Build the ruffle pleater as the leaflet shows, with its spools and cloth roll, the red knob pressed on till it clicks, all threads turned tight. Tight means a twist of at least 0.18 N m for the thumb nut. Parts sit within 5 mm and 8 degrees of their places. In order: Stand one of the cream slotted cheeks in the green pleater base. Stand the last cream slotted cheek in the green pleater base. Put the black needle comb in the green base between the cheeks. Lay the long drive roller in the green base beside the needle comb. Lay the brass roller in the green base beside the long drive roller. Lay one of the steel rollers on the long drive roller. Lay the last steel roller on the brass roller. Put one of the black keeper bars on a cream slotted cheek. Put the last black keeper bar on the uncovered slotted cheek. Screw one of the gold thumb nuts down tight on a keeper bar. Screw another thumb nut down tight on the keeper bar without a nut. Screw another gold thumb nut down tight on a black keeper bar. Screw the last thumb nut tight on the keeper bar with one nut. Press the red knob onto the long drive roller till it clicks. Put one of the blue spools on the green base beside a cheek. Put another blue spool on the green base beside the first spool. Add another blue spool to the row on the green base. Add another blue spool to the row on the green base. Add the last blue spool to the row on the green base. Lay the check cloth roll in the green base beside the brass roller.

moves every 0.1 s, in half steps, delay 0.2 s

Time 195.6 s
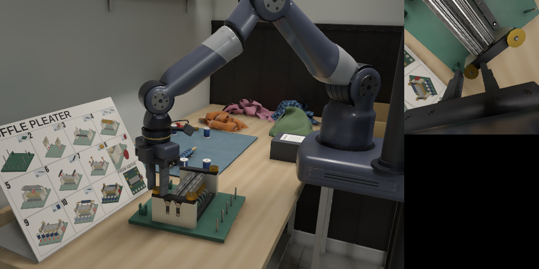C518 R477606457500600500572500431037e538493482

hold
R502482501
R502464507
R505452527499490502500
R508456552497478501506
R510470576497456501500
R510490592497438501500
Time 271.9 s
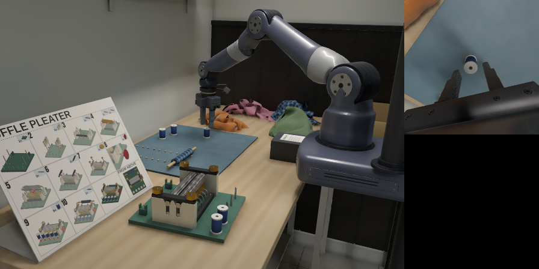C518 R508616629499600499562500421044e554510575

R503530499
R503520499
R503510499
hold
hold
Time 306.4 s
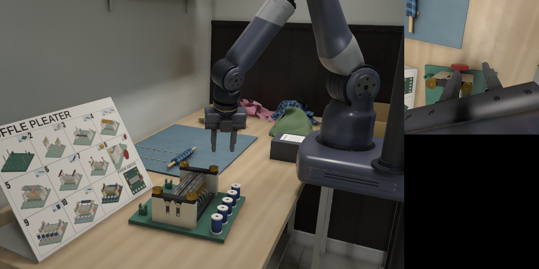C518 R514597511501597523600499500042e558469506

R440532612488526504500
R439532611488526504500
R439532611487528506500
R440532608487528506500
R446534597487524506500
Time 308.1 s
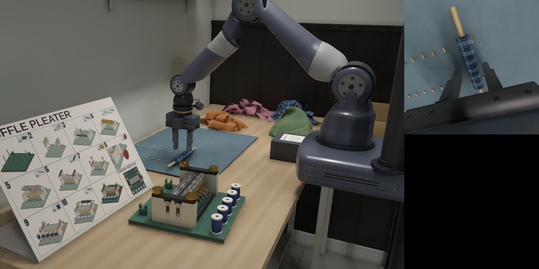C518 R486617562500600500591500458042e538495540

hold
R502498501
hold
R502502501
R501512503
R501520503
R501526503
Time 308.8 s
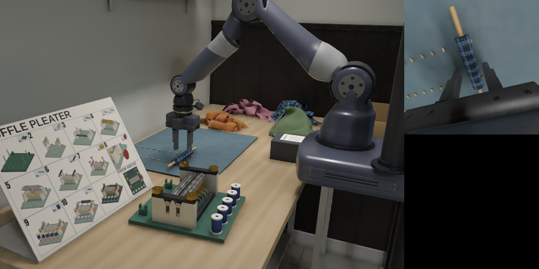C518 R486619562500600500591500458042e537495540

R502526501
R502520501
R503512499
hold
hold
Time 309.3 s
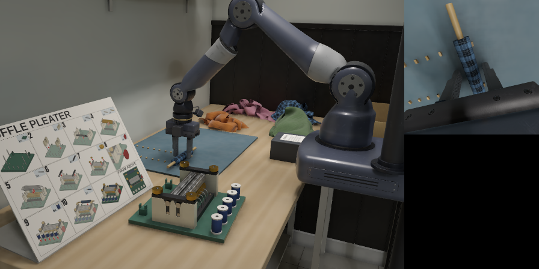C518 R486625562500600500591500458042e535500541

R502498501
R502498501500500500460
R502498501500500500460
R502498501500500500463
hold
hold
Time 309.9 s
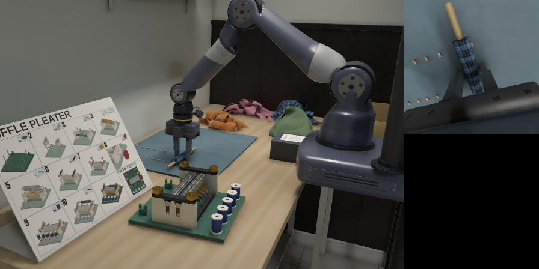C518 R486625562500600500591500458026e535500541

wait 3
R501480498
R500462489
R495458456500498500500
R491462417500496500500
R484470389500496500500
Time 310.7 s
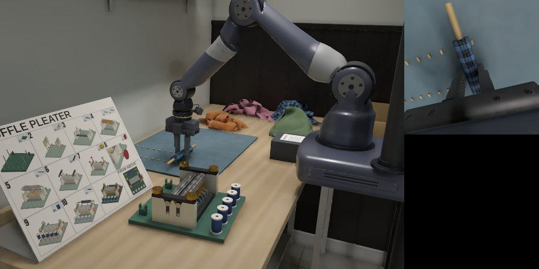C518 R485620561500600500591500458025e537495538

R482480373498496499500
R479486368498494499500
R480488371500494500500
R480486371500496500500
R479486368497496501500
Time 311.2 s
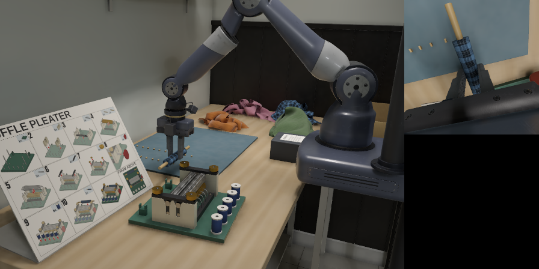C518 R480614528500600500593500462025e535490518

R479486368497494501500
R480488371498494499500
R483494387500496500500
R487504410
R493518444497498501500
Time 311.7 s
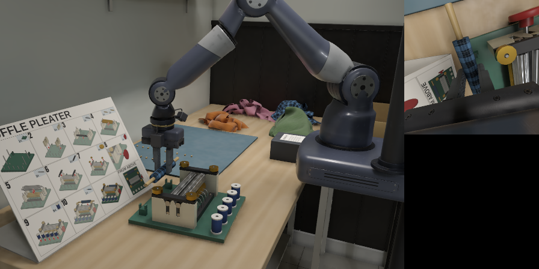C518 R474611492501600500594499466025e534492499

R497526475
R500520496
R502506501500500500500
hold
hold
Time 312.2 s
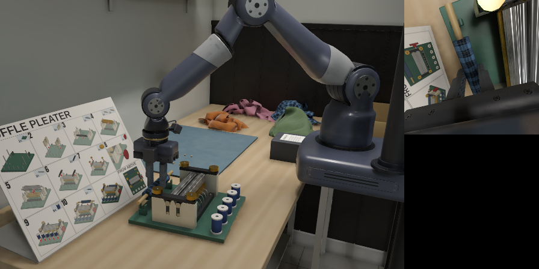C518 R473616482500600499595499467025e532496495

hold
hold
hold
R501496503
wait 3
R502504501
R502508501499500502500
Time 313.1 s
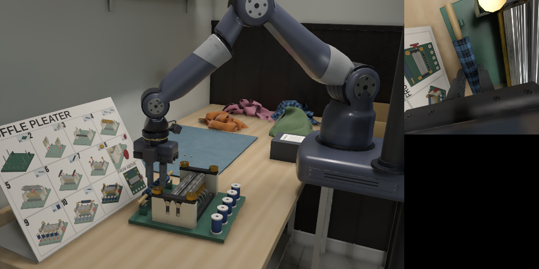C518 R473615482500600499595499467025e532496495

R502508501
R503508503
R503508503
R502508501
R502510501
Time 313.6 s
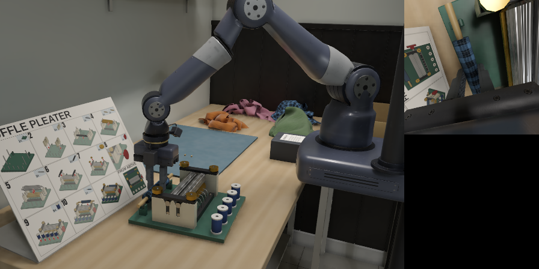C518 R473618482500600499595500467025e531498495

R502512501
R502510501
R502506501
hold
hold
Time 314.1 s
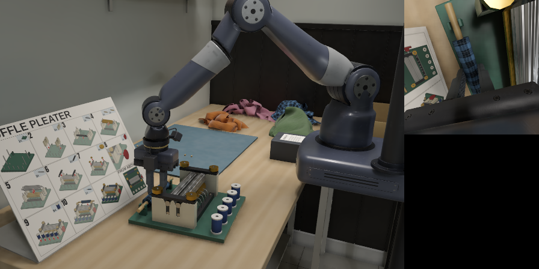C518 R473621482500600499595500467025e530499494

R502502501500500500511
hold
R502500501
hold
hold
hold
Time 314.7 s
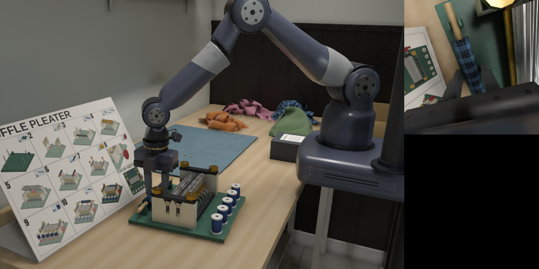C518 R473621482500600500595500467036e530500494

R502480501
R502458501
R502432501
R504412501500500500540
R508400501500500500540
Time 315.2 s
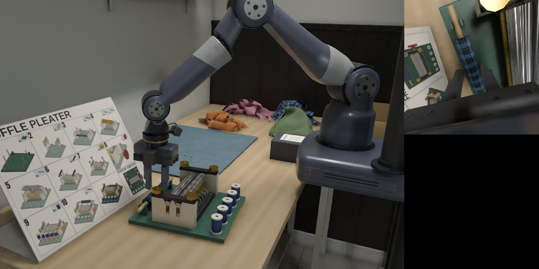C518 R472613482500600499595500467036e533494495

R516400502500500500540
R541412505500500500540
R569424509500500500540
R589440512500500500540
R595456515501500498536
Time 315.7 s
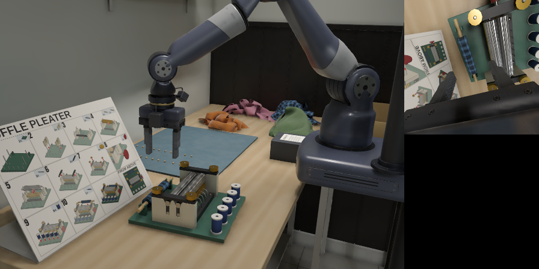C518 R481588483499600499595501467075e548477497

R577470512
R550482508
R524492505
R508496501498500499500
R502498501
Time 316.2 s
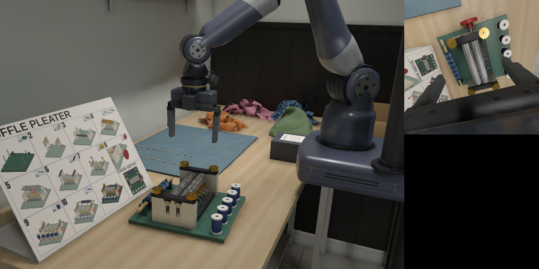C518 R497581485500600500595500467110e561467500

hold
hold
hold
hold
hold
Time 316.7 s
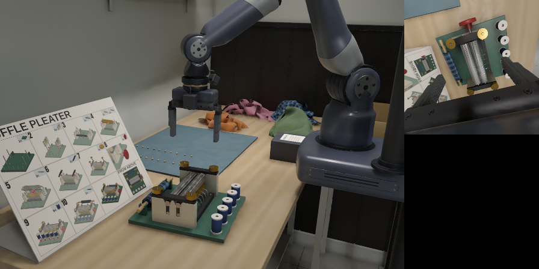C518 R497581485500600499595500467110e561467500

hold
hold
hold
hold
hold
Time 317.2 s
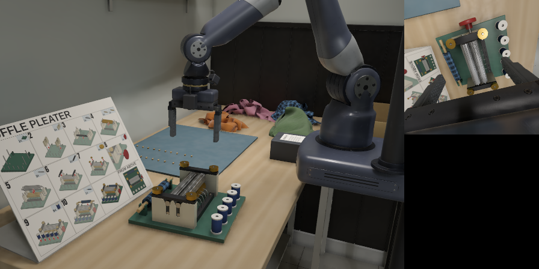C518 R497581485500600499595500467110e561467500

done
